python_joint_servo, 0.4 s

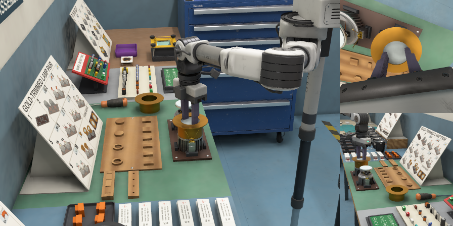R joints -67 101 90 136 81 82 -97, 570 -12 114, -1 0 -100, -48 88 0, 38. Torso joints 591. Base. Camera 766 1242 741, -10 -90 -43, -99 12 -2
arm.servo_j([-1.163, 1.766, 1.563, 2.379, 1.420, 1.438, -1.701])
arm.gripper.move(0.038)
torso.move(0.591)
base.move(0.000, 0.000, 0.000)

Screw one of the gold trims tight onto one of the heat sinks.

arm.servo_j([-1.166, 1.715, 1.542, 2.383, 1.443, 1.481, -0.761])
arm.gripper.move(0.043)
